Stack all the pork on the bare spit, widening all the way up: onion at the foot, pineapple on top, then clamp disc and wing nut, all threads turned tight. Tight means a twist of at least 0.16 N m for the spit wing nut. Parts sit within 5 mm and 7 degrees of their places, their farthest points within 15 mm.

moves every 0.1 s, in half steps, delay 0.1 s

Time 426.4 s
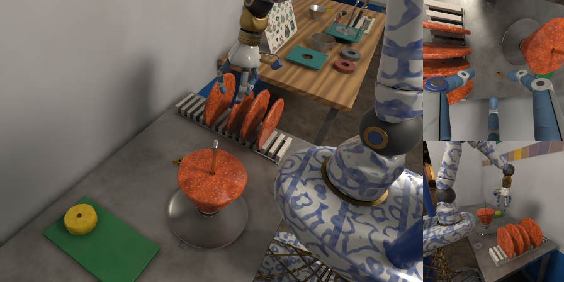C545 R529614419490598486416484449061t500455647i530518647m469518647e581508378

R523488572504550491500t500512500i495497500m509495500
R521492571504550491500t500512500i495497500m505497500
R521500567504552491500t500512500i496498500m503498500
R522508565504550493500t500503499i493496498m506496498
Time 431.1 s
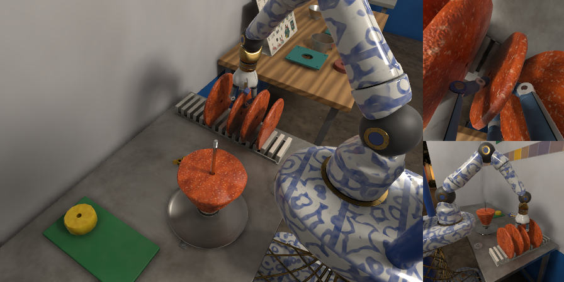C545 R542653457500600500416500555005t500485646i506506643m495506645e562531406

Ri481484484m521482480
Rt500525485m521481480
hold
hold
Ri482483484m520480480
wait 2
R500492500
R500484500i483483485m519479481
R500472498
R502462498
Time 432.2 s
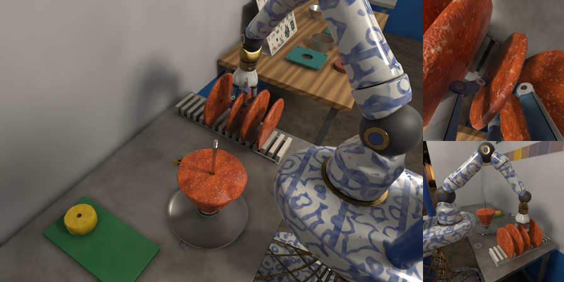C545 R542652457500600500416500555005t500485646i506506643m495506645e562531405

R502448500500500502500
R502438498499496506500
R503428494496490511500i484482485m518479481
R504418489492484519500
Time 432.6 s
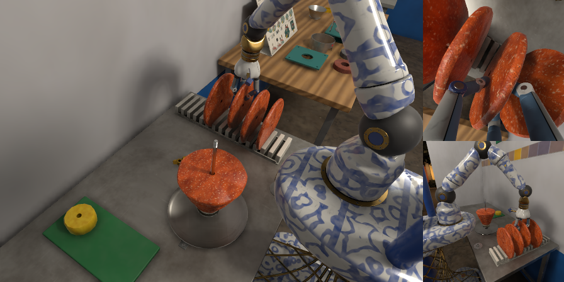C545 R542643457498600500416499554005t500484646i506506643m495506645e566525402

R504410480488478530500
R503408472485474536500t500526484i485482486m517479482
R501408462484470540500
R496410450484470540500
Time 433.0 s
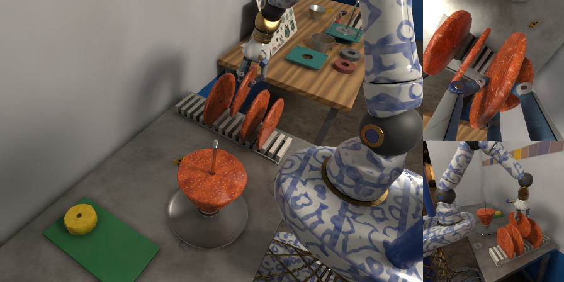C545 R542625453480598491410486542005t500484647i506506643m495505645e579517397

R492416439484470540500
R489422431484470540500i486482486m516478483
R484428424484470540500
R481436421484470540500
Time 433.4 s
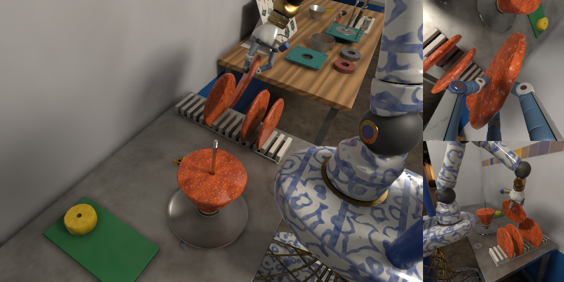C545 R540608440458587475410464525005t500484647i506505644m495505645e590511391

R479446418484470542500
R478454416482468541500i487482487m515479484
R477460412481468543500
R473466411481468543500
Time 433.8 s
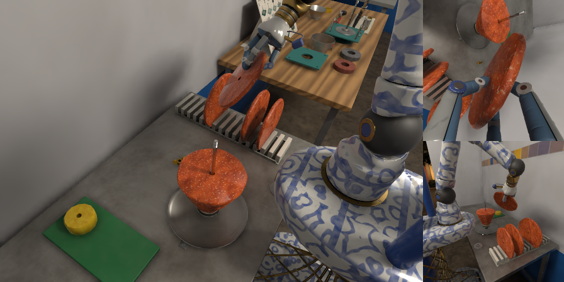C545 R535596423443570457420442512005t500484647i506505644m495505645e593509386

R471474411483468544500
R470482413483468544500t500528483i488482487m514478484
R470488413481468543500
R468496414482468541500
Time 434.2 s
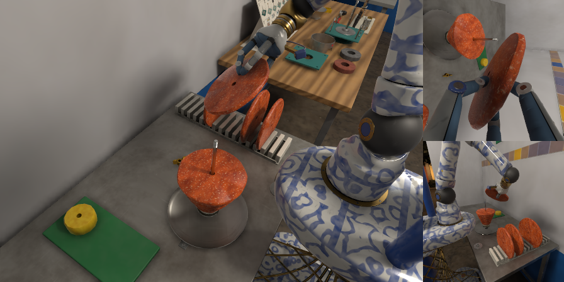C545 R529590404438546437439421503005t500483647i507505644m495504645e594509387

R466504416482468541500i489482488m513478485
R467512420483468544500
R467522428483468544500
R469532439483468544500
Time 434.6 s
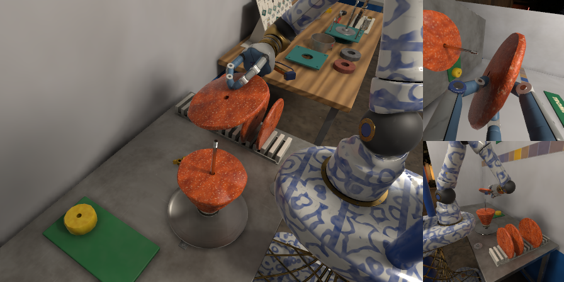C545 R522590386444520419464407501005t500483647i507504644m495504645e590515397

R470538453482470541500
R475544462484470540500i490481488m513479485
R481542474488476532500
R487536483491482523500
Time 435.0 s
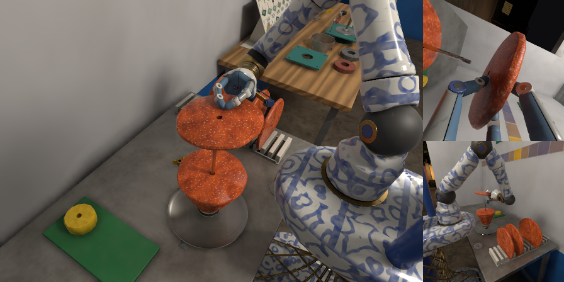C545 R516597376462496408492401507005t500483647i507504644m495504645e581532415

R494524491493490513500
R497514495496496507500
Rt499529482i491481489m513480486
R500500500
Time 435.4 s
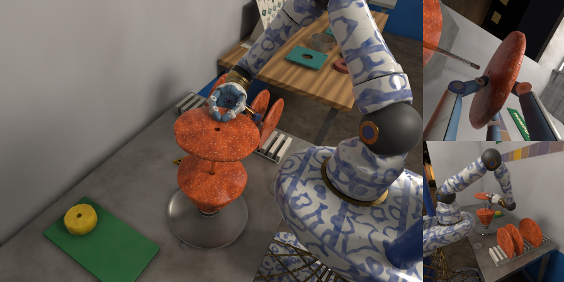C545 R515603373471488405503401512005t500483647i507504644m495504645e575542422

hold
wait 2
R500500498500500500500
R500502498502500498500
R502506498505500497500
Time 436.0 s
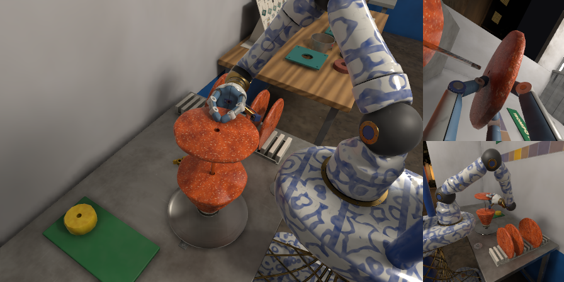C545 R515603373471489405503401511005t500483647i507504644m495504645e575542422

R502508498505500497500
R500510498505500497500
R500510498505500497500
R500510498
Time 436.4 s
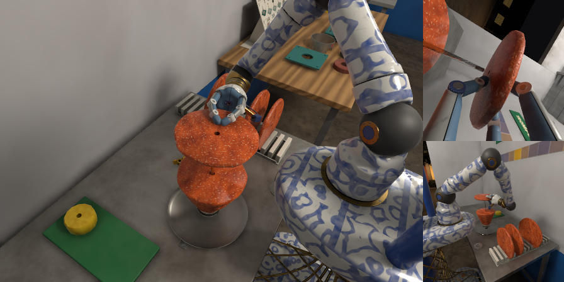C545 R515605373471493405501400507005t500483647i507504644m495504645e575542421

R500510500502500500500
R500508500504500499500
R500504500509500498500
R500500498515500495500t499530481m512480486
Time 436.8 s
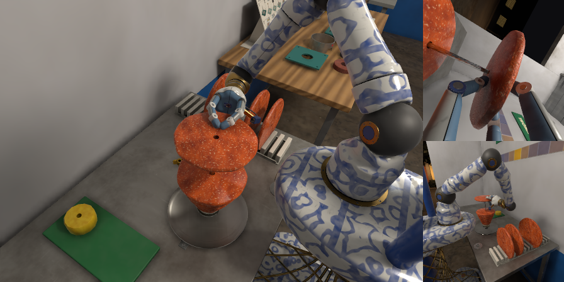C545 R515608373471496404500400504005t500483647i507504644m495504645e574542421

R500502498520500494500
R500504498524500494500
R500504498524500494500
R498504498520500494500
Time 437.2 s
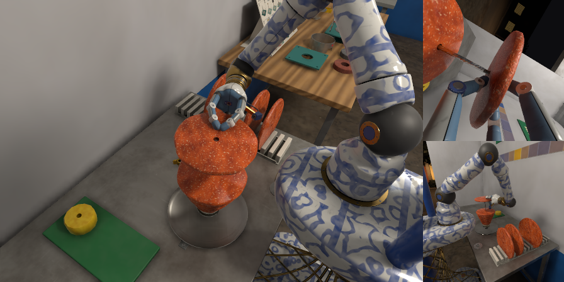C545 R515608373471510405496400491005t500483647i507504644m495504645e575535416

R498504500513500494500
hold
hold
R500500500502500500500
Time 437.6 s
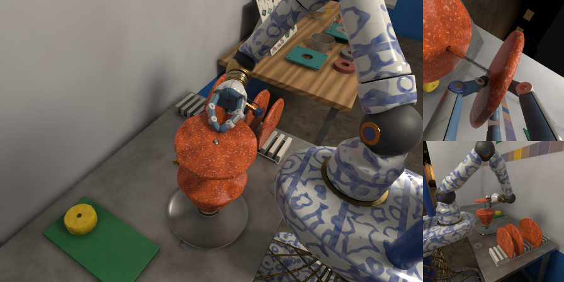C545 R515609372472520406493402482005t500483647i507504644m495504645e575531412

hold
hold
R500502500t499524487i491488492m512487490
Rt500508496i498495498m503494497
R500502500t500499500i501500500m499500500
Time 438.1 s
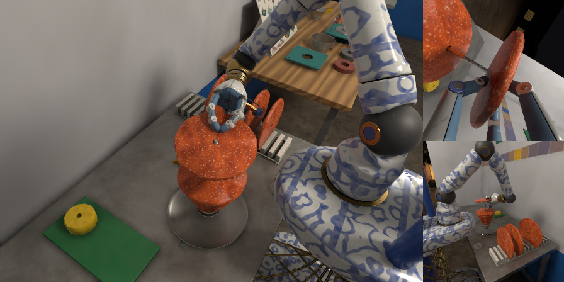C545 R515609372472520406493402481005t500483647i507505644m495505645e575531412

Rt500498500i501500500
Rt500499500i502501500m498500500
Rt500499500i502501500m498501500
Rt500496499i506503500m492503500
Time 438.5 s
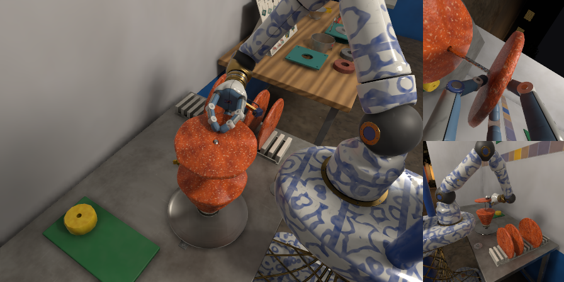C545 R515609372472520406493402481010t500480647i509506644m494506645e575531412

Rt500489499i514507502m482509501
Rt500485499i517509502m478511501
Rt500483500i519511502m479511501
Rt500483500i518511501m482510500
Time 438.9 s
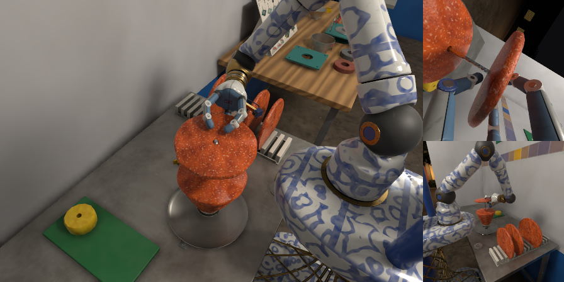C545 R515609372472520406493402481041t500468647i522513646m477514646e575531412

Rt500483500i518510500m484509500
Rt500483500i517510500m484509500
Rt500482500i517510500m483509500
Rt500482500i517510500m483509500
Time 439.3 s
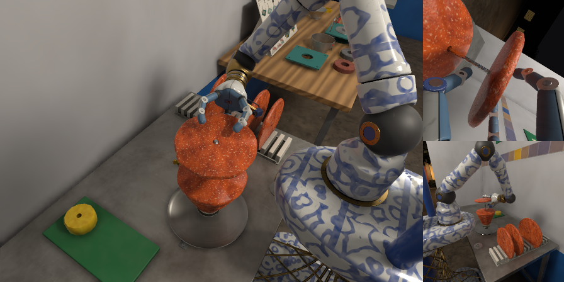C545 R515609372472520406493402481086t500447647i543525647m457525647e575531412

Rt500483500i517510500m483509500
Rt500485500i516509500m484509500
Rt500489500
Rt500495500
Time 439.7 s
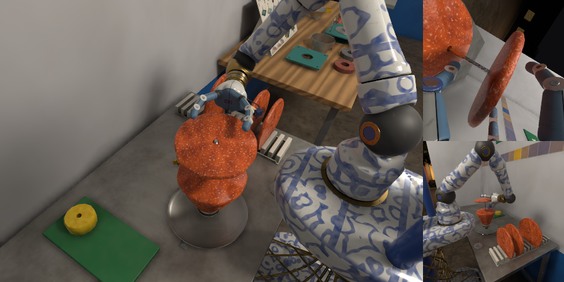C545 R515609372472520406493402481131t500425647i563537647m437536647e575531412

hold
Rt500502500
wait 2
R500502500
hold
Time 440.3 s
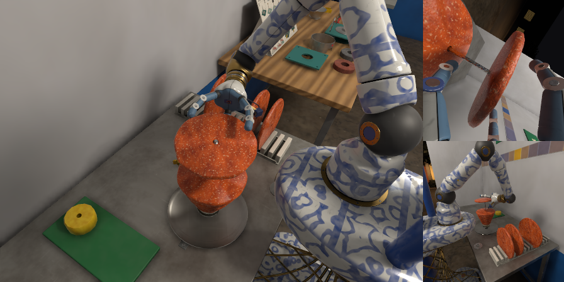C545 R515609372472520406493402481137t500424647i567538647m433538647e575531412

R500502500504500499500e494492491
R502502502509500498500
R502502502511500496500
R502502502511500496500
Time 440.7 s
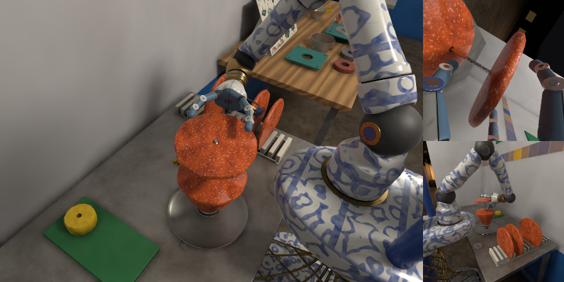C545 R515610373472523407492403478137t500424647i567538647m433538647e574529411

R500500500513500496500
R500500500515500497500
R500500502515500497500
R500500502515500495500
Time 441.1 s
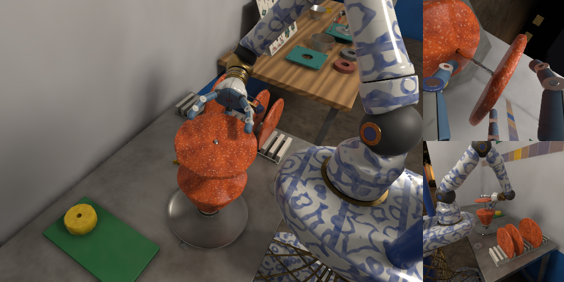C545 R515611373472533410489405469137t500424647i567538647m433538647e575525407

R500500502517498495500
R502500500517498495500
R500500500517500495500
R500500500517500495500
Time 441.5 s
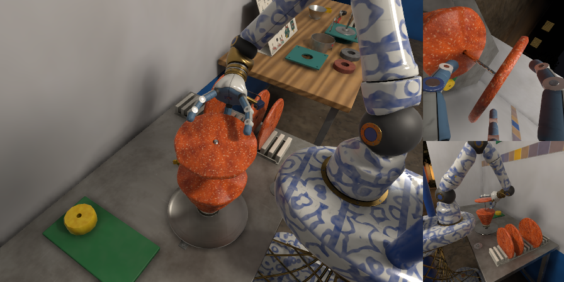C545 R515611373474544414486410458137t500424647i567538647m433538647e575521402

R500498500520500494500
R500498500520500494500
R500498500522500494500
R502498500522500494500
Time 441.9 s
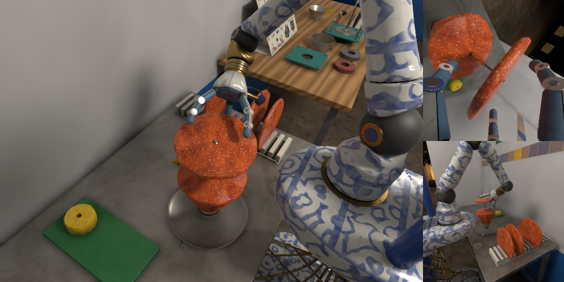C545 R515611374476556421483417447137t500424647i567538647m433538647e576516395

R500498500519500496500
R498498500519500496500
R500496500522500494500
R500496498522498494500
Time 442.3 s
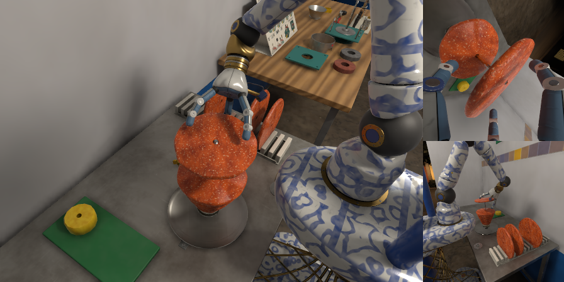C545 R515612374479568430480426435137t500424647i567538647m433538647e577512388

R501496496520498494500
R498496498520500494500
R498496498520500494500
R499496496519500496500
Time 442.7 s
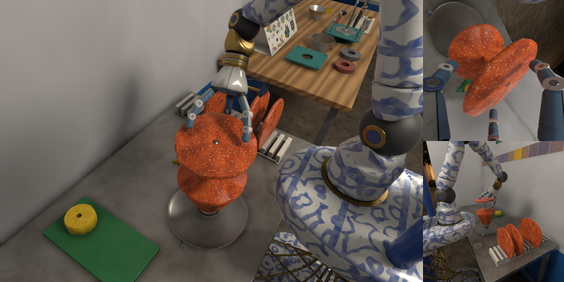C545 R515611374482578440477438425137t500424647i567538647m433538647e579509380

R499496496519500496500
R500496498519500496500
R498496498520500494500
R499496496518500493500
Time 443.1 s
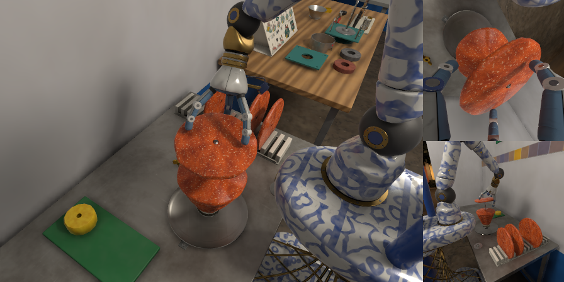C545 R515611374485587452475450417137t500424647i567538647m433538647e581506374

R499494496517500495500
R501496496517500497500
R499494496515500497500
R497494495515500497500
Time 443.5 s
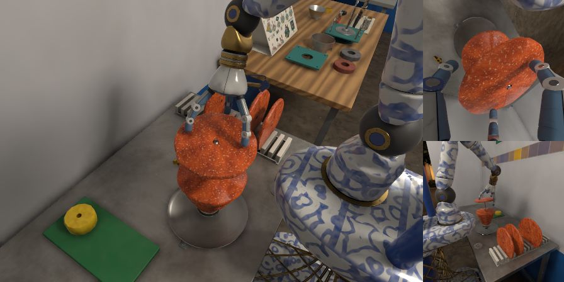C545 R515610373489592463473462412137t500424647i567538647m433538647e582505369

R497494493513500496500
R499496494513500496500
R499496494511500496500
R499496496509500496500
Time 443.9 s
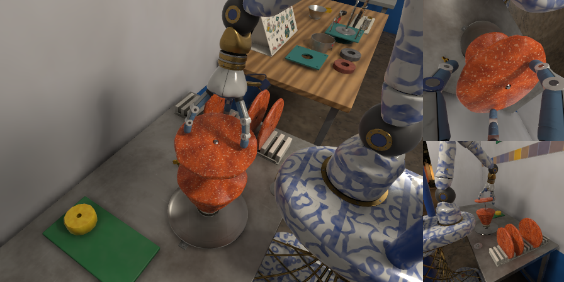C545 R515609372491596473472471408137t500424647i567538647m433538647e583504365

R499500496
R500504498
R502510502
R501514504
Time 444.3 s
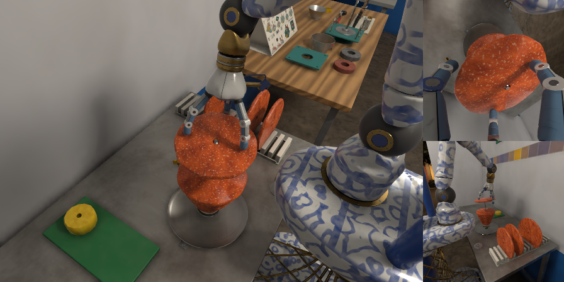C545 R515609372493597477472475407137t500424647i567538647m433538647e583504364

R501518504
R502518502m501500500
R500518502i499499500m501499500
R500512500i499498500
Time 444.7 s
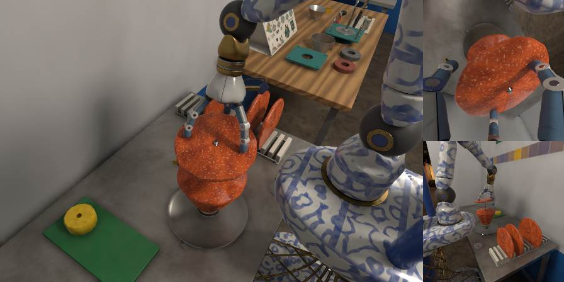C545 R515612372493597476472475407138t500424647i567540647m433540646e582505366

R500506500m501498500
Ri499497501
Ri499497501m501497501
Ri498497501
